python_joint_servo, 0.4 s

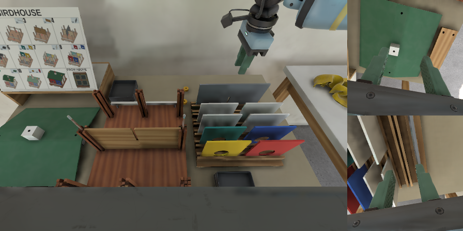R joints 134 33 -110 79 -73 84 -49, 589 -224 1004, 0 0 -100, 100 1 0, 33. L joints 146 72 -98 107 -74 108 -52, 423 410 1103, -1 1 -100, -100 -2 1, 50. Torso joints 418. Base. Head 0 56. Camera 179 0 1313, 57 0 -82, 0 -100 0
right.servo_j([2.343, 0.571, -1.920, 1.372, -1.268, 1.467, -0.848])
right.gripper.move(0.033)
left.servo_j([2.554, 1.259, -1.717, 1.872, -1.300, 1.880, -0.912])
left.gripper.move(0.050)
torso.move(0.418)
base.move(0.000, 0.000, 0.000)
head.move(-0.002, 0.970)

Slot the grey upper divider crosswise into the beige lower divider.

right.servo_j([2.258, 0.594, -1.964, 1.234, -1.300, 1.401, -1.006])
left.servo_j([2.556, 1.260, -1.716, 1.872, -1.299, 1.882, -0.912])
